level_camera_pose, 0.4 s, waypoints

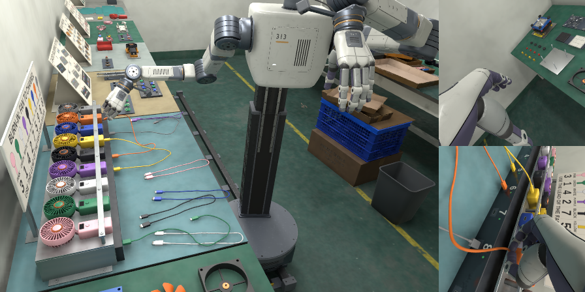R -449 692 1269, -64 77 -3, 12 6 -99, 0, tips 17 38 106, 20 49 107, 7 45 63, -10 43 56, -22 41 51. L 278 293 691, 0 100 0, -4 0 100, 96, tips 15 12 123, 21 -106 124, 4 -106 125, -13 -107 122, -28 -104 102. Base. Camera 791, 3 54 84, 100 -5 0
R388673567436577497512506401000t500500500i500500500m500500500r500500500l500500500 L569573423500600500496500600096t500500500i500500500m500500500r500500500l500500500 B500500500

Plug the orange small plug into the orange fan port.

R387674567453588504513511401000t502510494i502491495r499500500
